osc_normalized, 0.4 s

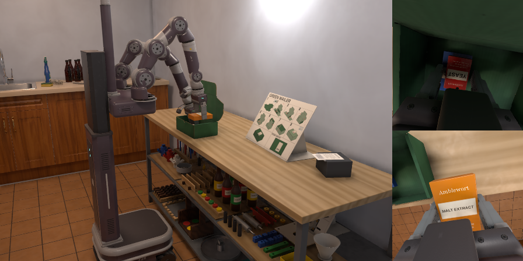R 372 -219 162, 13 0 -99, 0 -100 0, 74. L 460 32 38, 26 0 -96, 1 -100 0, 58. Base. Camera -469 -1830 602, 43 86 -28, 89 -45 -1

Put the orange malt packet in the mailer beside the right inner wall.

[0.103, -0.023, -0.036, 0.000, 0.000, 0.000, -0.47, -0.029, 0.002, 0.132, 0.000, 0.000, 0.000, -0.23, 0.000, 0.000, 0.000]
